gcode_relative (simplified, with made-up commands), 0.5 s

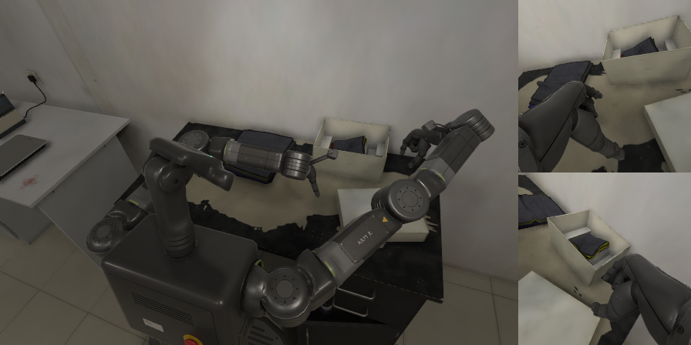R 658 -455 194, -14 28 -95, 90 43 -1, 29, tips 15 17 124, 15 77 125, 7 44 74, -10 40 66, -21 39 59. L 524 -179 147, 13 -28 -95, -90 -43 0, 71, tips 15 12 123, 15 -104 124, 6 -43 74, -10 -40 66, -22 -39 60. Base. Camera -153 -316 870, 64 32 -70, 35 -93 -10

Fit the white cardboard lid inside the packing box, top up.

T1 G91 G1 X-0.5 Y1.3 Z0.3 A0.0 B0.0 C0.0 S29.0
T2 G91 G1 X0.0 Y0.8 Z0.2 A0.0 B0.0 C0.0 S70.7
M100 (base) -20.1 -12.1 -8.8
